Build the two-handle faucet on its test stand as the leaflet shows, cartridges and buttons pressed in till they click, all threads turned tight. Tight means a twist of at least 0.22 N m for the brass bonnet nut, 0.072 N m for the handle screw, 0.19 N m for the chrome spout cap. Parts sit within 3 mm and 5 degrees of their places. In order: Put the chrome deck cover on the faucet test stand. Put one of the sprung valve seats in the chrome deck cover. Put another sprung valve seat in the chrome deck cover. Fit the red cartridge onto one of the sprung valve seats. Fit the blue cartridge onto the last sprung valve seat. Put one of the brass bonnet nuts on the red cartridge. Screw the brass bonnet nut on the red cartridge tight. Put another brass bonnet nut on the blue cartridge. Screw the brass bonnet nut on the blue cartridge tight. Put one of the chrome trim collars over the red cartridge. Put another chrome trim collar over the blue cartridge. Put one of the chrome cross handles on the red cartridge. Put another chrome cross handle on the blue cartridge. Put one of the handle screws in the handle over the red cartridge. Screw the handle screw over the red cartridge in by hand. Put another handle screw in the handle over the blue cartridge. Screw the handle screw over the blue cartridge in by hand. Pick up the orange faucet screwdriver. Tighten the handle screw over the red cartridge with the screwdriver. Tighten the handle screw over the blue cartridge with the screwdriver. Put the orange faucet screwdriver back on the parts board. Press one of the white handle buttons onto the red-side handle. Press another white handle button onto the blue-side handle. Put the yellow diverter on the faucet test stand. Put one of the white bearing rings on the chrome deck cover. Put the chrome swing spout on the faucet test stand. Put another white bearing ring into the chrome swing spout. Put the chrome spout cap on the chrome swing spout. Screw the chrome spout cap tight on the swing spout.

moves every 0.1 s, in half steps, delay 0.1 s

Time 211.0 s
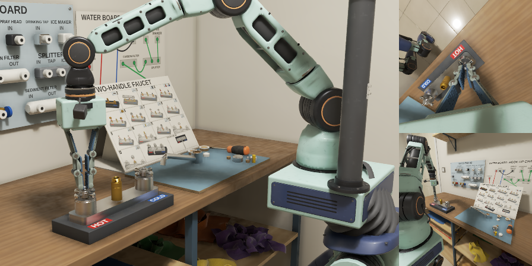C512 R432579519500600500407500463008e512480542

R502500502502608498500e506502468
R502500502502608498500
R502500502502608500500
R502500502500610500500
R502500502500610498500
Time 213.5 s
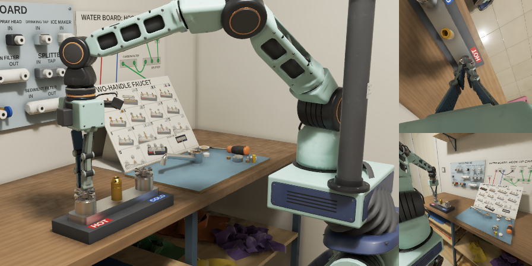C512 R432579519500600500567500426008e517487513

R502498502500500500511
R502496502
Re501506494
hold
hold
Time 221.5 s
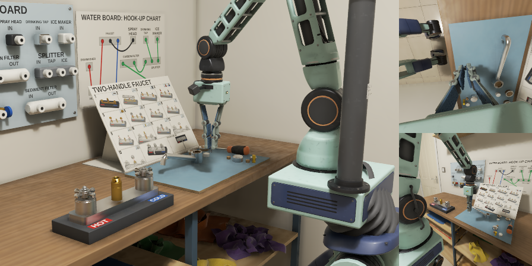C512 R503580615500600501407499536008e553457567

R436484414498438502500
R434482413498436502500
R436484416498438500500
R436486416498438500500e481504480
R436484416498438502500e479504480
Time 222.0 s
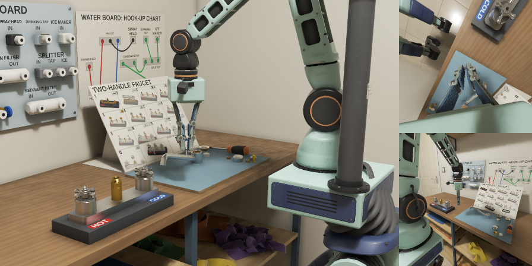C512 R485576592500600501403500476008e552456563

R436484414498438502500
R436484414498438500500
R436484416500438500500
R439488418500440502500
R453504435498454502500
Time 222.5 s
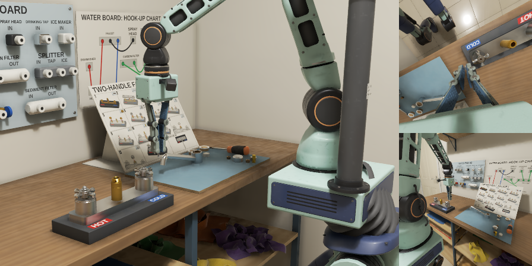C512 R467571568500600501433501426008e544459558

R470520460498472502500
R485518481498486502500
hold
hold
hold
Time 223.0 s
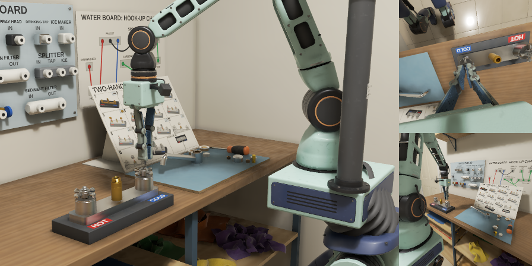C512 R462574561500600500449500414008e538461557

hold
R498500502
R495500503
R495502503
R496502501
R498502500502500500500
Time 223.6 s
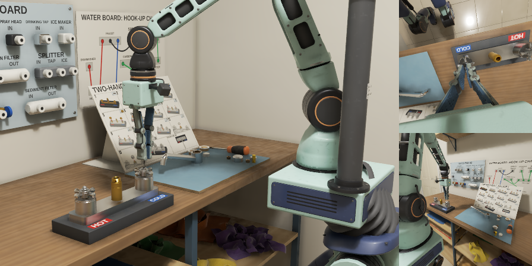C512 R461574561500600499448499414008e538461558

R498504500
R500508500
R500510502
R500510500
R500510500
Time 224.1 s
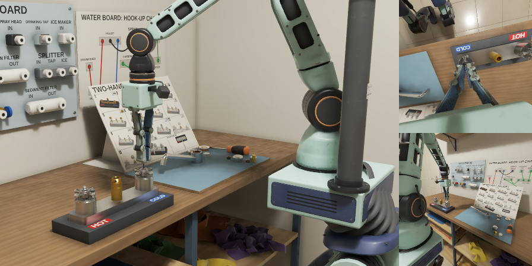C512 R461575561500600500448500414008e537462557

R500510500
R500510500
R500510500
R500512500
R500512500
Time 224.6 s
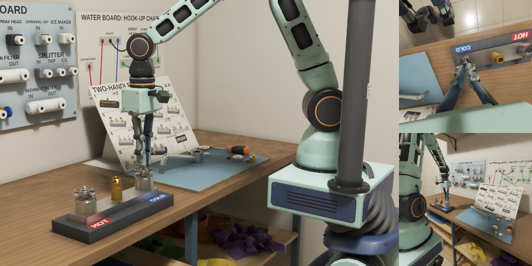C512 R461578561500600500448500414008e535462558

R500510500
R500500500
hold
hold
hold
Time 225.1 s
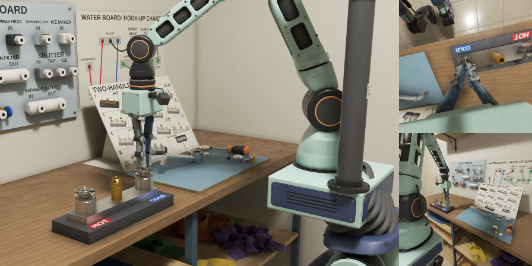C512 R461579561500600500448500414008e535462558

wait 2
R500500500500546498500
R500500500500592500500
R500500500500608500500
R500500500500608500500
R500500500502608498500
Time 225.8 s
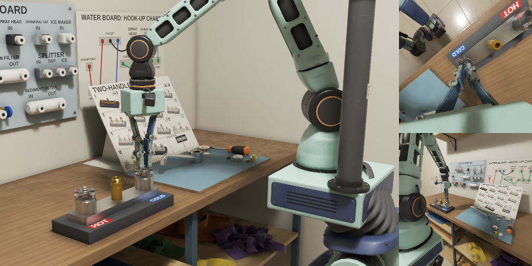C512 R461579561500600500412500453008e535462556

R500500500502606498500
R500500502500606500500e498502477
R500500502500608500500
R500500502502610500500
R500500500502608500500
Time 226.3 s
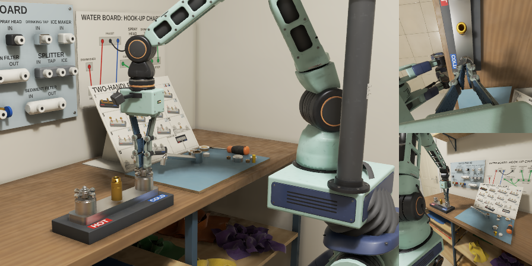C512 R460579561500600500414500550008e534463551

R502500500502608500500
R502500502502606500500
R502500502500608500500
R502500502500608500500e496504475
R502500500502606500500
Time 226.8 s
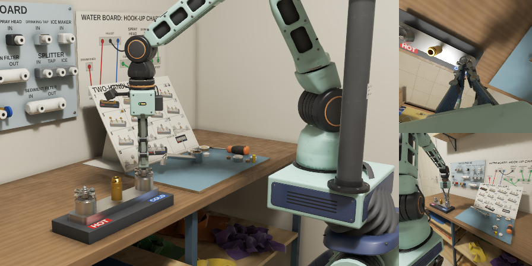C512 R460579561500600500498500600008e534463546

R502500500502608498500
R502500500500608500500
R502500500500606500500
R502502500502606500500e495510469
R500502500502610498500
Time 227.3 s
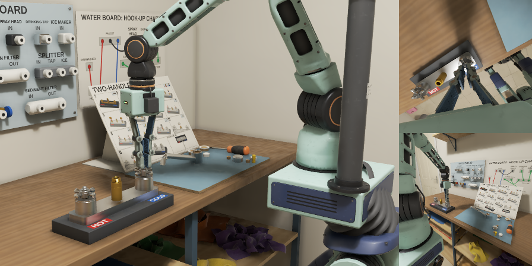C512 R460579561500600500584500555008e533465540

R500502500502608500500
R500502500502606500500
R500502500502610500500
R500502500502608500500e495516460
R500502500502608500500
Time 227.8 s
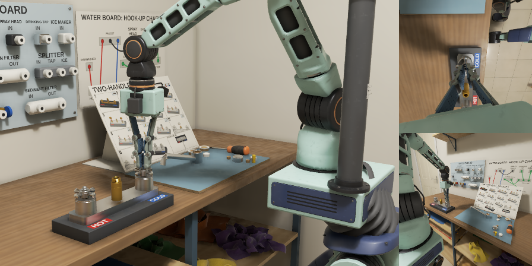C512 R461579561500600500590500457008e532468531

R500502500502600500500
R500500502502564500500
hold
hold
R500500502500500500500
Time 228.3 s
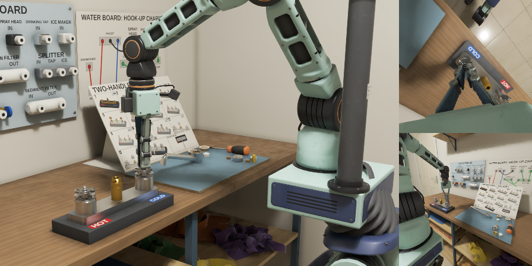C512 R461579561500600500543500409008e530471524

R500500502500494500510
R500500500500456500507
R500500500500414500500e508486526
R500500498498394500500
R500500498498392500500
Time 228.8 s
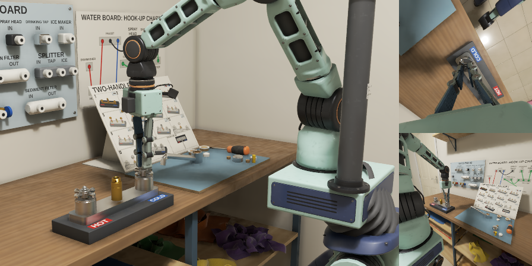C512 R461579561500600500569500428015e531469527

R500498500500392500500
R500500500500392500500
R500500500498392500500e503490527
R500500500498392500500
R500500500500392500500
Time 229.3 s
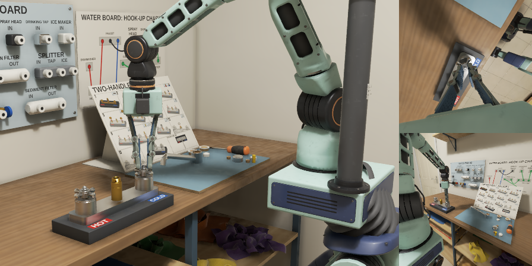C512 R461579561500600500598500521015e533466537

R500500500500392500500
R500500500500392498500
R500500500500392498500
R500500500498392500500
R500500500498392500500e501498516
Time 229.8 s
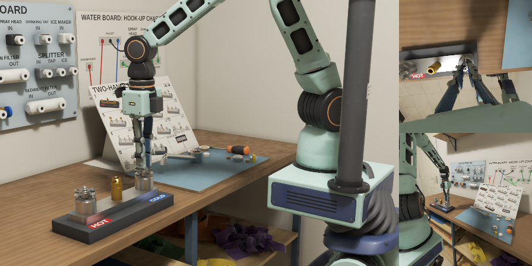C512 R461579561500600501533499594015e534464544

R500500500500392500500
R500500498500392500500
R500498500498392500500
R500500500498392498500
R500500500500392500500
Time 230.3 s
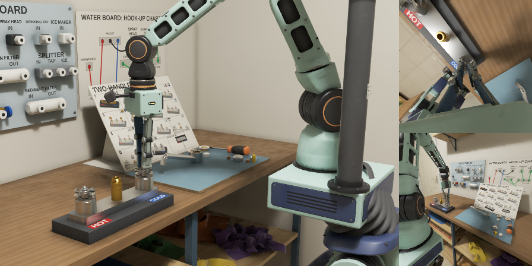C512 R461579561500600500437500577015e534463549

R498500500500394500500
R500500500500392500500e500500512
R500502500500392500500
R500500500498392500500
R500500500498394500500
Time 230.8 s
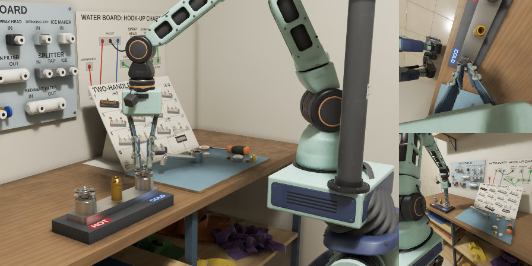C512 R460579561500600501401500486015e535463554

R500500500500392500500
R500500500500400500485
R500502500500438500500
R500502500500488500500
R500500498500544500500e498500486
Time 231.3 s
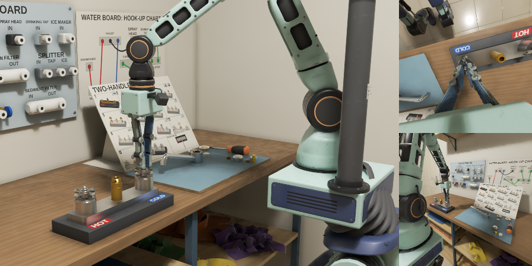C512 R460579561500600500447500415009e535463559

R500500500500586500500
R500500500500604500500
R500500500500610500500
R500500498500610500500
R500500498502608500500
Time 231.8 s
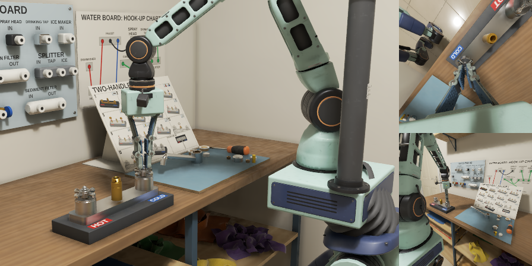C512 R460579561500600500404500472008e534463555

R500500500502608500500
R500500500500606500500e498502477
R500500500500606500500
R500500500500608500500
R500500500500608500500
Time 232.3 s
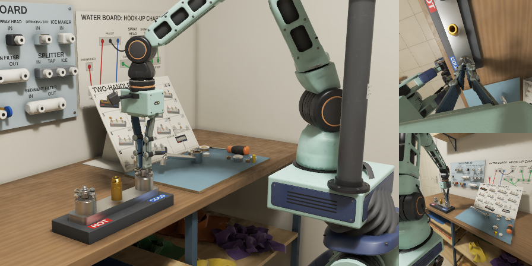C512 R461579561500600500426500567008e534463550

R500500500502608500500
R500500500502608500500
R500500500502608500500e498504475
R500500500500606500500
R500500500500608500500
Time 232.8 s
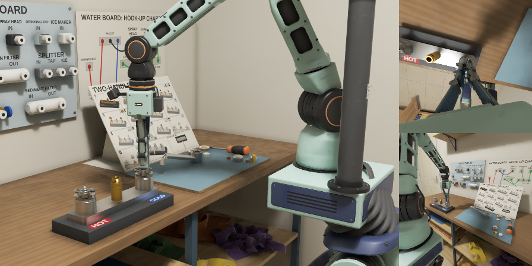C512 R461579561500600500518500598008e533464545

R500500500502608500500
R500500500502608500500e497506469
R500498502502608500500
R500498502502610500500
R500498502502608500500
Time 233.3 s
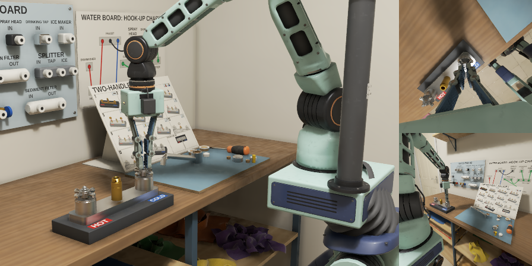C512 R461579561500600500593500536008e533465538

R500498502502608500500e496512465
R502498502502608500500
R502498500502606500500
R502498502502610500500
R502498502502600500500e493520460
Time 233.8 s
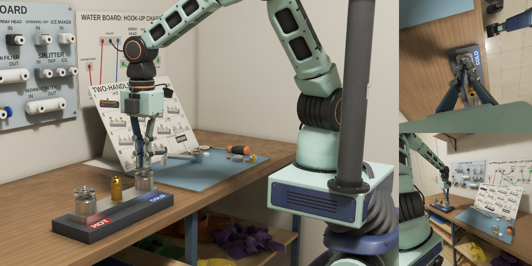C512 R460579561500600500579500439008e531469529

R502498502502562500500
R502498500502520500500
R502498500500504500500
hold
R502498502500492498510
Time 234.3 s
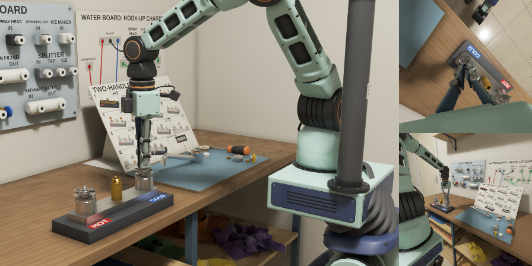C512 R460580561500600500542500409008e530471524

R500498500500454498507
R500496500500414500500
R500496500500394500500
R500500500500392500500
R498500500498392500500
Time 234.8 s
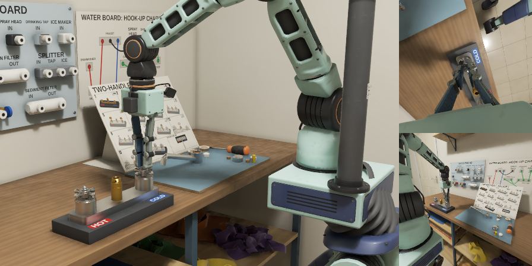C512 R461579561500600500582500443015e532468530

R500500500498392500500e503490527
R500500500500392500500
R500500498500390500500
R500500500500394498500
R500498500498394498500
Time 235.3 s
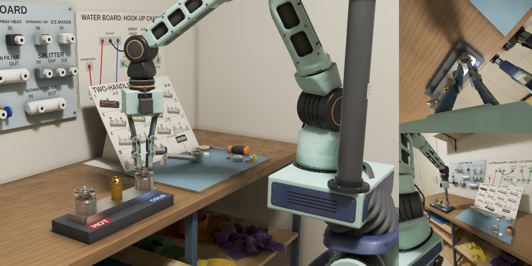C512 R460579561500600500591500541015e533465538

R500500500498392500500
R500500500498390500500
R500500500500394500500e503496517
R500500500500394500500
R500500500498392500500
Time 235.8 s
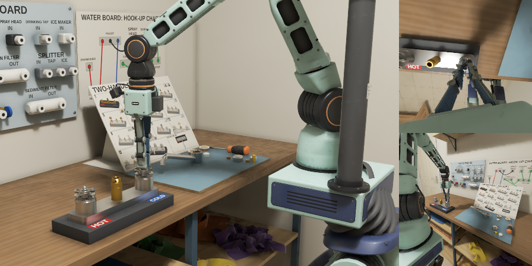C512 R460579561500600500514500599015e534464545

R500498500498392500500
R500498500500390500500
R500500500500392500500
R500500500500392500500e500500512
R500500500500394500500
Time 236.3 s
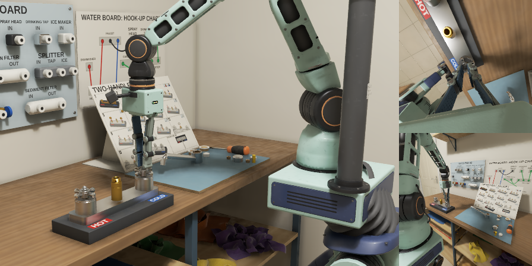C512 R461579561500600500422500562015e534463551

R500500498500394500500
R500500502500394500500
R500500502500392498500
R502500500498392498500
R500500500498392500500
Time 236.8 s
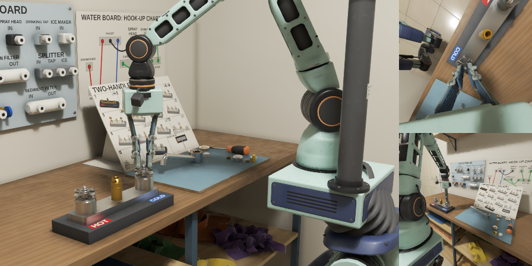C512 R460579561500600501406500467015e534462555

R500502500500400500485e503500509
R500502498500438500500
R500500498500486500500
R500500500500544500500
R500500500500588500500
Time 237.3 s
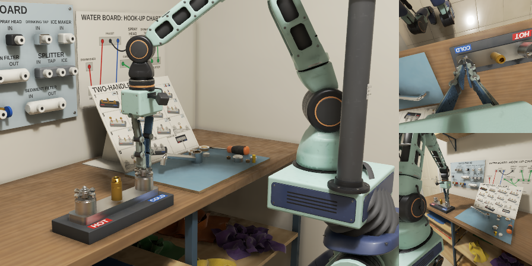C512 R461579561500600501446501416008e535463558

R500500500500606500500
R500500500500608500500
R500498500502608500500
R500498500502608500500e500500478
R500498500502608500500
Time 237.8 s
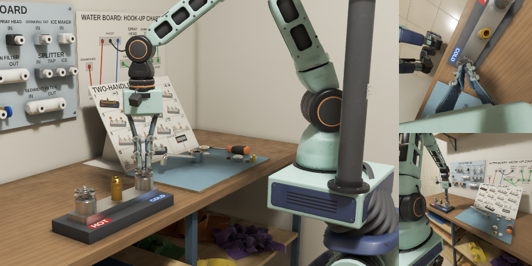C512 R461579561500600500400500492008e534463554

R500498500502608500500
R500498500500608500500
R500498500500608500500
R500498500502608500500
R500498500502608500500e499502473
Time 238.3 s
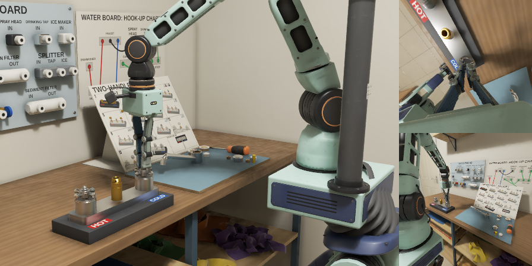C512 R460579561500600500442500581008e534463549

R500498500502608500500
R500498500502608500500
R500498500500608500500
R500498500500606502500
R500498500502608500500
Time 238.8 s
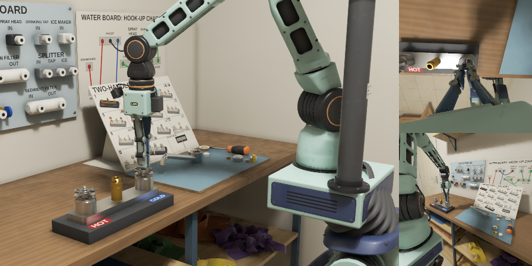C512 R460579561500600500538500592008e533464543

R500498500502610500500e497508469
R500498500500608500500
R500498500502608500500
R500498500502608500500
R500498500502608500500e496512465
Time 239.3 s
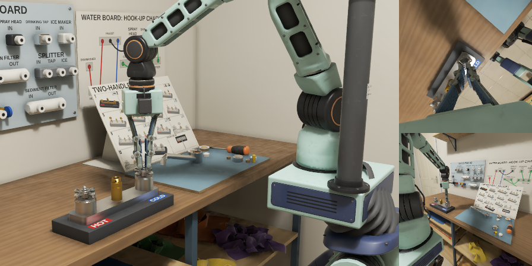C512 R460579561500600500599500516008e532466536

R500498500502608502500
R500498500502608500500
R500498500502608500500
R500498500502600500500e493518460
R500498500502562502500
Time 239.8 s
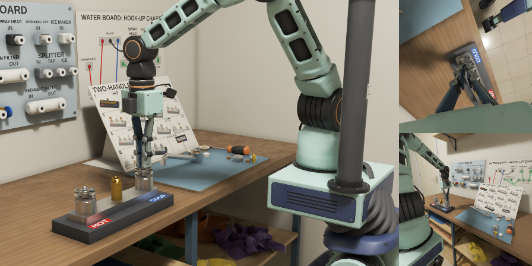C512 R460579561500600500565500424008e531470527

R498498500500522500500
hold
R500498500500500500500
hold
R500498500500492500510
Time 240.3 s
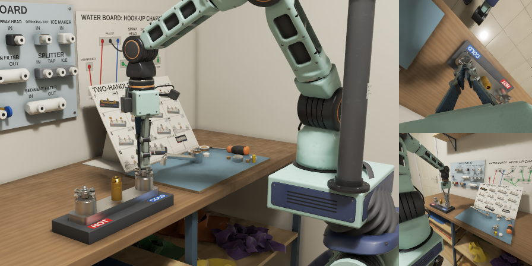C512 R460579561500600500541500409008e530471524

R500496500500454500507
R500496500500414500500
R502498500498394500500
R500500500498392500500
R500500500500392500500e505490529
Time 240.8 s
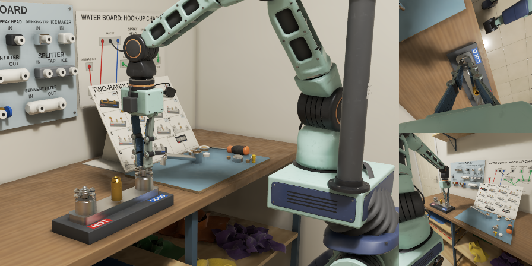C512 R460579561500600500582500443018e532468530

R500500500500394500500
R500500500500390498500
R500500502500392500500
R500500500498392500500
R502500500498394498500
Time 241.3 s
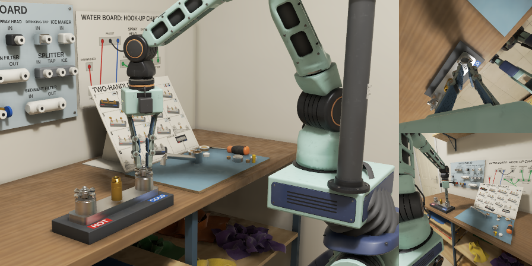C512 R460579561500600501591500541015e533465538

R500500500500392498500
R498500500500392500500e503496517
R500500500498394500500
R502500500498392500500
R500500500498394500500
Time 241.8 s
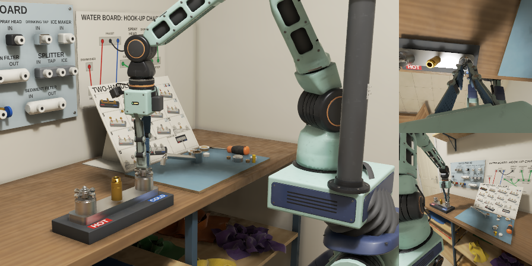C512 R460579561500600500514500599015e534464545

R500500500500392500500
R500500500500392500500
R500500500500392500500e500498512
R500500500500394500500
R500500498500392498500
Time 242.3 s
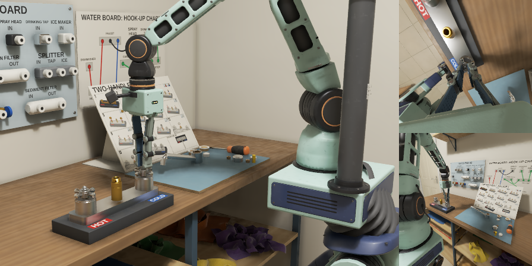C512 R460579561500600500423500564015e534463550

R500500500500394498500
R500500500498394500500
R500500500498392500500
R500500500500392500500
R498500500500392500500e500500510
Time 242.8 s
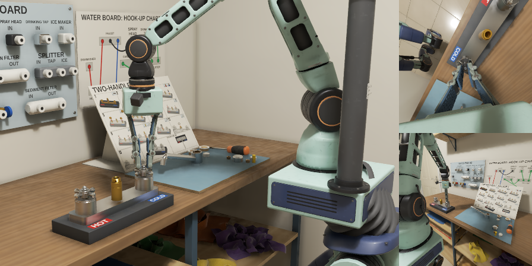C512 R461579561500600500405500468015e535462555

R500500500498398500485
R500502500498440500500
R500502500500488500500
R500500498500544500500
R500500500500586500500
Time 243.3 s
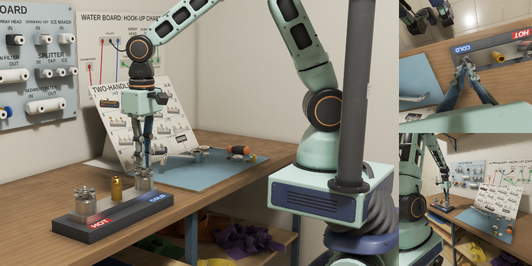C512 R460579561500600500445500417008e534462558

R500500500500604500500
R500500500502606500500
R500500500502610500500
R500500500500610500500e498502477
R500500500500606500500
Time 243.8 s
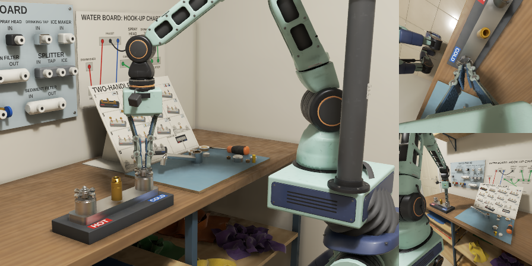C512 R460579561500600500400500494007e534462554

R500500500502608500500
R500500500502608500500
R500500500500608500500
R500500500500608500500
R500500500502606500500
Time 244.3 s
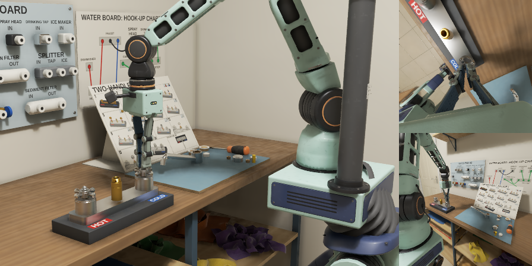C512 R461579561500600500443500582007e534463549

R500500500502606500500e497504473
R500500500500608500500
R500500500500608500500
R500500500502606500500
R500500500502608500500
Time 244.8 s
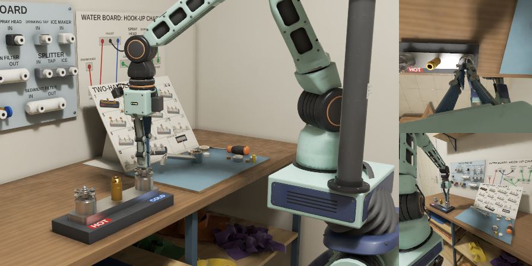C512 R461579561500600500539500592007e533464543

R500500500502608500500
R500500502500608500500e497508469
R500500502500608500500
R500500500502608500500
R500498500502608500500
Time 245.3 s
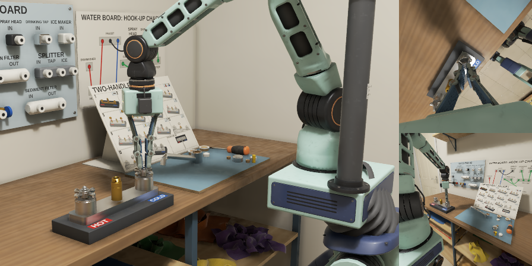C512 R460579561500600499599500516007e532466536

R500498500502606500500
R500498502502606500500e493516460
R500498502502606500500
R500498500502600500500
R500498500502562500500
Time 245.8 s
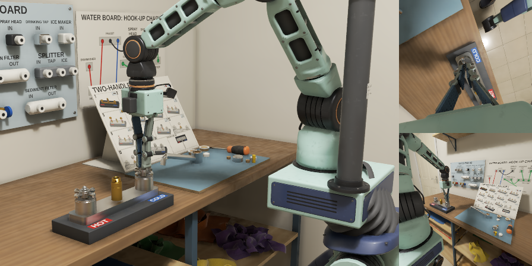C512 R460579561500600500565500424007e531469527

hold
R500498502500502500500
R500498502500500500500
R500498500500500500511
hold
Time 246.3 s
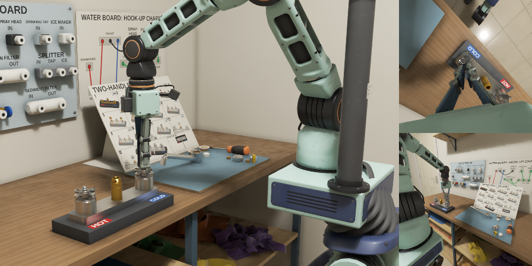C512 R460579561500600500542500409007e530471524

R500496500
hold
hold
hold
R503474507500500500525
